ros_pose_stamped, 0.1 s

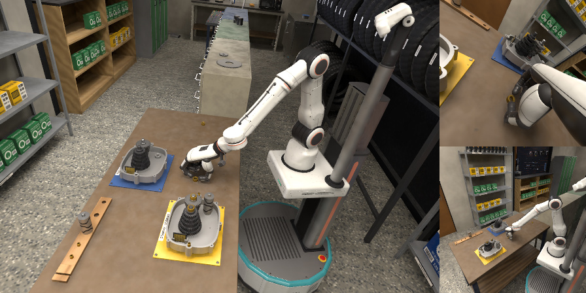R 589 92 6, 5 -2 -100, 90 -42 5, 10, tips 24 44 154, 25 89 157, 9 61 106, -14 57 94, -30 56 85. Base. Camera 703 1017 839, -18 -80 -57, -98 15 10
pose: {position: {x: 0.5890, y: 0.0923, z: 0.0061}, orientation: {x: 0.844, y: 0.536, z: 0.013, w: 0.023}}
gripper: {position: 0.0102}
thumb: {thumb_x: 0.0239, thumb_y: 0.0437, thumb_z: 0.1545}
index: {index_x: 0.0246, index_y: 0.0892, index_z: 0.1571}
middle: {middle_x: 0.0089, middle_y: 0.0612, middle_z: 0.1057}
ring: {ring_x: -0.0139, ring_y: 0.0570, ring_z: 0.0937}
little: {little_x: -0.0303, little_y: 0.0556, little_z: 0.0847}
base: {forward: 0.0000, left: 0.0000, turn_left: 0.000}

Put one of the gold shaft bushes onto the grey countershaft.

pose: {position: {x: 0.5891, y: 0.0923, z: 0.0061}, orientation: {x: 0.844, y: 0.536, z: 0.013, w: 0.023}}
gripper: {position: 0.0070}
thumb: {thumb_x: 0.0238, thumb_y: 0.0442, thumb_z: 0.1545}
index: {index_x: 0.0256, index_y: 0.0835, index_z: 0.1565}
middle: {middle_x: 0.0089, middle_y: 0.0614, middle_z: 0.1060}
ring: {ring_x: -0.0140, ring_y: 0.0574, ring_z: 0.0937}
little: {little_x: -0.0302, little_y: 0.0558, little_z: 0.0845}
base: {forward: -0.0001, left: 0.0000, turn_left: 0.000}
